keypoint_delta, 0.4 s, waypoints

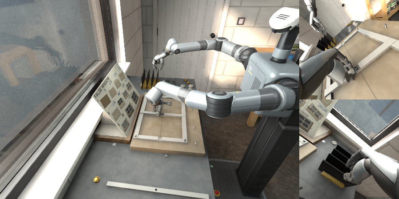R 65 589 1298, -1 100 -1, -99 -1 14, 19, tips 17 29 124, 25 64 125, 6 64 124, -13 40 67. L 52 697 862, -1 100 1, -19 1 -98, 14, tips 17 -27 124, 24 -57 125, 6 -57 124, -13 -56 121. Base. Camera 718, -1 57 82, 100 1 0

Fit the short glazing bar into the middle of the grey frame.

R500500500496500501505500500t500500500i500499499m500500500r500500500 L499501502507499513502500485t504465486i498520491m500506497r500506498 B500500500
